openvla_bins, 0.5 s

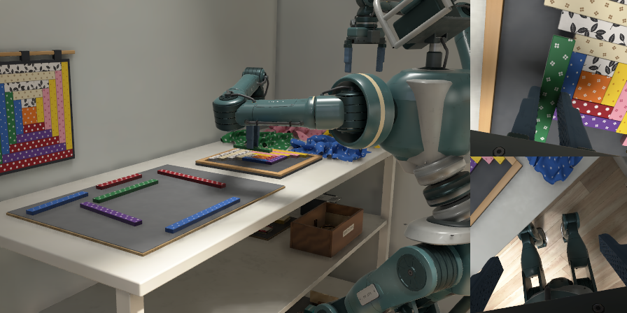R 394 -270 1675, -1 97 22, 89 -9 44, 110. L 55 -39 1725, -2 97 22, 53 -18 83, 21. Base. Camera 419, 1 -97 -22

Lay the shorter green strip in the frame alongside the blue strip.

128 128 128 128 128 128 255 128 149 135 128 130 127 37 128 128 128
